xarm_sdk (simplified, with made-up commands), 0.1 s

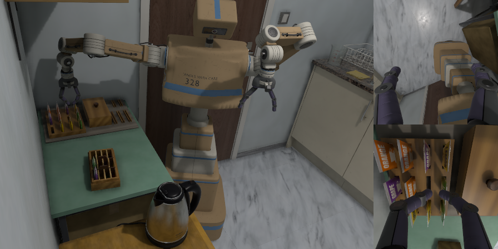R 86 -687 120, 0 1 -100, -41 91 1, 11, tips 0 -14 146, 0 13 147. L 352 209 339, 0 0 -100, 0 -100 0, 126, tips 0 75 146, 0 -74 147. Base. Camera 1469 -153 937, -84 5 -54, 0 99 10
right.set_servo_cartesian([85.9, -686.9, 120.1, 179.6, -0.1, -155.7])
right.set_gripper_position(74)
right.move_thumb(0.0, -14.1, 145.8)
right.move_index(0.0, 13.5, 146.6)
left.set_servo_cartesian([352.0, 208.6, 338.7, -180.0, 0.2, 0.0])
left.set_gripper_position(850)
left.move_thumb(0.0, 74.6, 146.0)
left.move_index(0.0, -74.0, 146.6)
base.move(0.0, 0.0, 0.0)

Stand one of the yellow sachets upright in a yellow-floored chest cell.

right.set_servo_cartesian([38.9, -689.4, 119.5, 179.6, -0.1, -155.2])
right.move_thumb(0.0, -13.7, 145.5)
right.move_index(0.0, 13.3, 146.5)
left.set_servo_cartesian([351.9, 208.6, 338.6, -180.0, 0.2, 0.0])
base.move(-0.1, -0.1, 0.0)
